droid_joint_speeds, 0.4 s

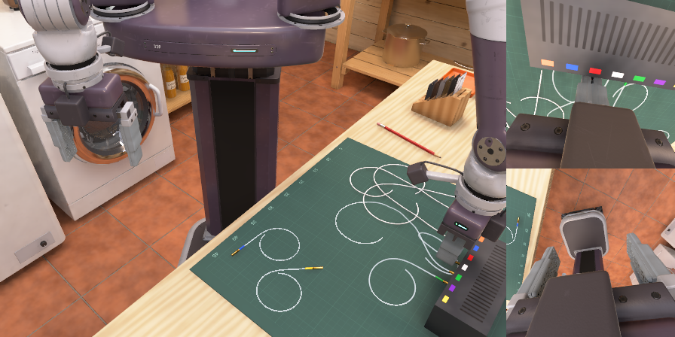R joints -12 11 40 94 0 35 12, 409 -114 196, 0 0 -100, 0 -100 0, 94. L joints 34 52 24 77 2 29 19, 421 429 47, -2 -3 -100, 82 -57 0, 2. Torso joints 813. Camera 874 172 582, -76 -9 -65, -11 99 -1

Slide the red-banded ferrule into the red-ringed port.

[0.01, -0.01, 0.00, 0.01, 0.00, 0.00, -0.01, 0.00, -0.02, -0.04, 0.03, 0.06, -0.01, -0.03, 0.03, 0.86, 0.000]
